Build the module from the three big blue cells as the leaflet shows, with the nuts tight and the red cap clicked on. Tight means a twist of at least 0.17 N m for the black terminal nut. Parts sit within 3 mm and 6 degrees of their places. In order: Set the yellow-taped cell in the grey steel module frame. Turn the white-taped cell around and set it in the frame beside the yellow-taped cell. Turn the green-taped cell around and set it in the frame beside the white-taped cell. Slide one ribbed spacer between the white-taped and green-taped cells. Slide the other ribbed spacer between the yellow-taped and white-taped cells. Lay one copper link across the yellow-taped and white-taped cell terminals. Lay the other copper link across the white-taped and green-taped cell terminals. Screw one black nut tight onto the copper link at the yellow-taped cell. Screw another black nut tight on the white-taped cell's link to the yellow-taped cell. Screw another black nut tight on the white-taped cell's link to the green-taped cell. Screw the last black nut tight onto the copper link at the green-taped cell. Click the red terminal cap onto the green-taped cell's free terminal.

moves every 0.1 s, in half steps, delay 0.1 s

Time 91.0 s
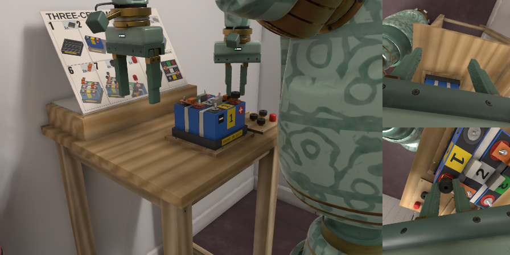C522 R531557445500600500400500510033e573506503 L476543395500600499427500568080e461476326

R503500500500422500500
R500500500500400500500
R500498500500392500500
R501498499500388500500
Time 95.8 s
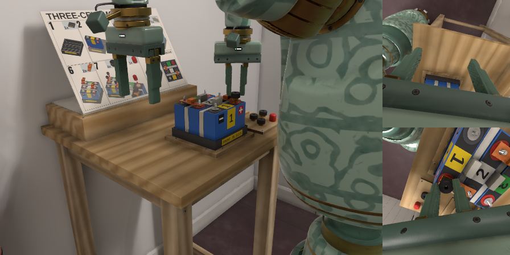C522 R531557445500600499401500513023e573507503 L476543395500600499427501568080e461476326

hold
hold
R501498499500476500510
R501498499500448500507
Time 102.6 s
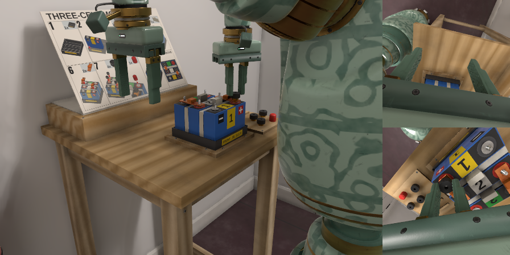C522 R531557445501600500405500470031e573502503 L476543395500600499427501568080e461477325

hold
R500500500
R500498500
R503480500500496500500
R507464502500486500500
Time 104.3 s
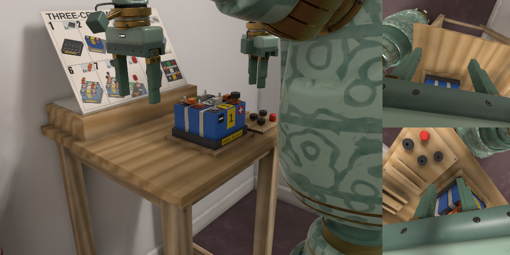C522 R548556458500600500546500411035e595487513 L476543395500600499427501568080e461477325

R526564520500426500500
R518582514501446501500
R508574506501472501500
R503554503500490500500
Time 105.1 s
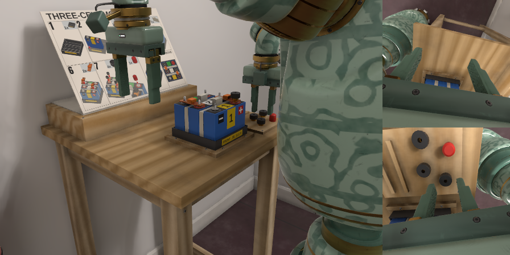C522 R553576462500600500583500445035e597496514 L476543395500600499427500568080e461476325

R500514500
R499528501
R499534501
R500528500
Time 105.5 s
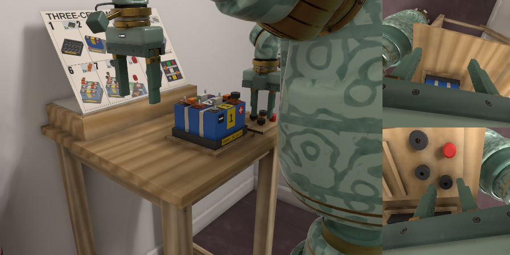C522 R553580462500600500583500445035e596499514 L476543395500600499427501568080e461477326

R501516499
R501506499500500500464
hold
hold
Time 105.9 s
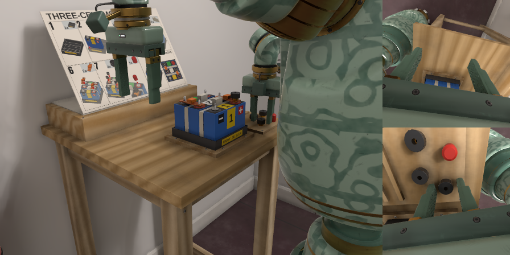C522 R553583462500600500583500445035e596500513 L476543395500600499427500568080e461476326

hold
hold
hold
R500496500
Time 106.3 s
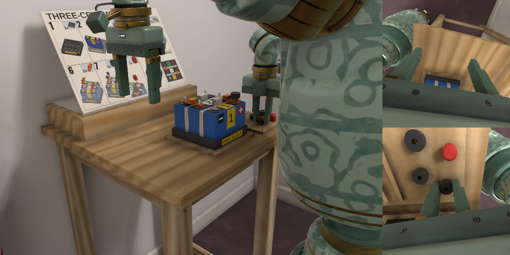C522 R553583462500600500583500445022e596500513 L476543395500600499427501568080e461477326

R500482500
R500462500500498500500
R494438497501490499500
R485422495501476499500
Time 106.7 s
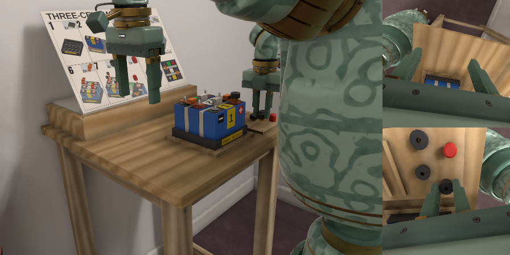C522 R552575462500600500585500447022e596495514 L476543395500600499427501568080e461477326

R468418489501452499500
R454424485500432500500
R446440482500422500500
R441454483500418500500
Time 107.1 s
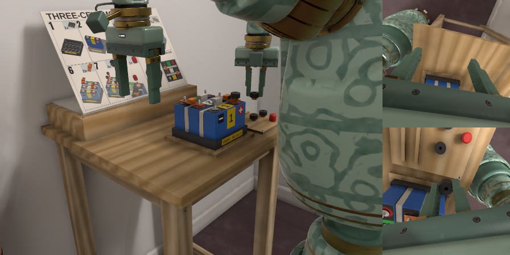C522 R543559459500600500599500489022e590482510 L476543395500600499427501568080e461476326

R441462483500416500500
R441464483500414500500
R444466483501416499500
R443468482501416499500
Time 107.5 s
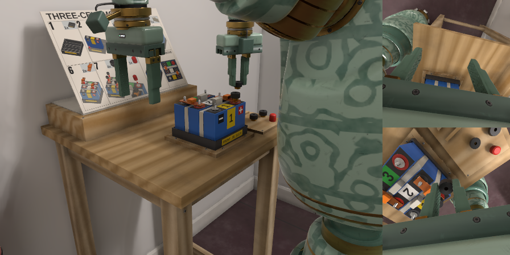C522 R531552456500600500587500549022e580475504 L476543395500600499427501568080e461476326

R448480485500424500500
R455494487500436500500
R475514493500460500500
R490526498
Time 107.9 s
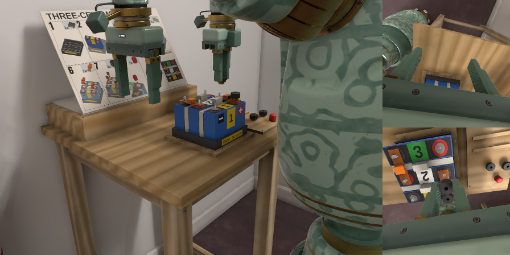C522 R521550453500600501557499582022e573473499 L476543395500600499427500568080e461476326

R500520500
hold
hold
hold
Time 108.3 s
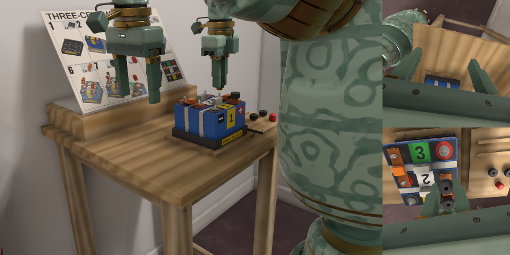C522 R521553453500600500556500583022e572475499 L476543395500600499427500568080e461476326

R501506499499500499500
R503512500
R503512500
R501510499
R501510499
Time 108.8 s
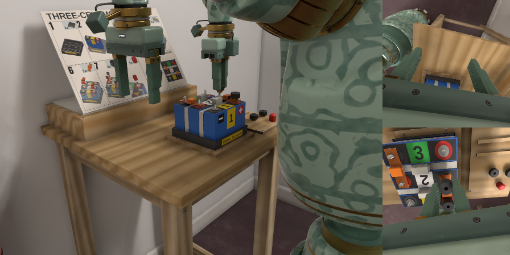C522 R522555453501600500556500583022e571476499 L476543395500600499427501568080e461477325

R500510500
R500506500
hold
hold
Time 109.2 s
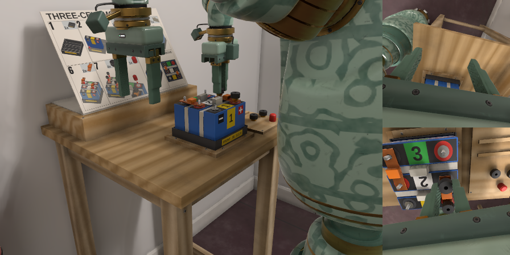C522 R522557453501600500556500583021e571477499 L476543395500600499427500568080e461477326

R500500500
R500502500
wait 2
R500502500500526500500
R500502500500554500500
R500502500500580500500
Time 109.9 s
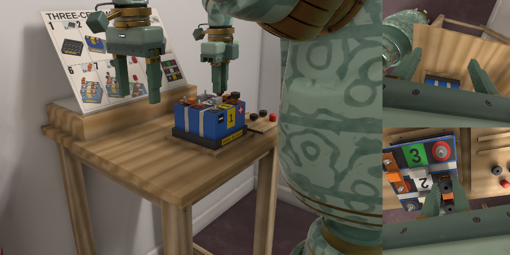C522 R522557453501600500570500571021e571478500 L476543395500600499427500568080e461477326

R500502500500598500500
R500502500500610500500
R501502501501614501500
R501502501501616501500
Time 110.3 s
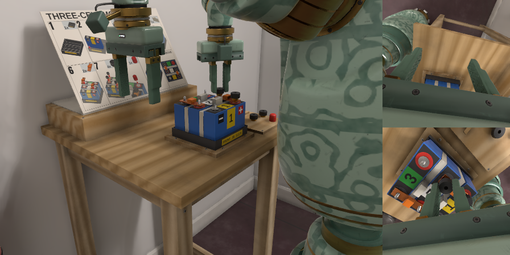C522 R521557453501600499600500504021e571481501 L476543395500600499427501568080e461477325

R503502500500618500500
R503502500500616500500
R503502500500616500500
R503502500500616500500
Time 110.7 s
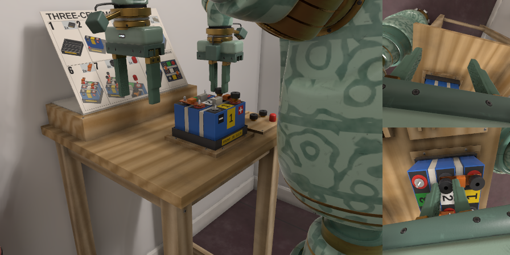C522 R521557453500600499569499427021e572485502 L476543395500600499427501568080e461477325

R504502499500614500500
R504502499500616500500
R504502499500616500500
R504502499499616499500
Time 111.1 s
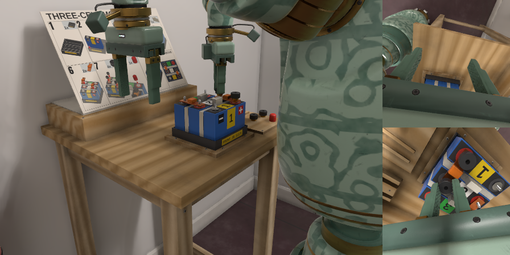C522 R521557454500600500492500400021e572490503 L476543395500600499427501568080e461477326

R503502497499614499500
R503502497499614499500
R503502497500614500500
R502502496500616500500
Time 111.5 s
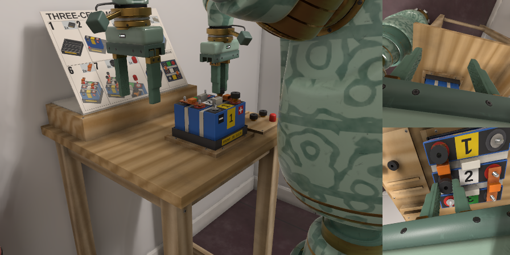C522 R522557454500600500421500439021e573496504 L476543395500600499427501568080e461477326

R502502496499616499500
R502502496499614499500
R499502496499608499500
R500502494499590499500
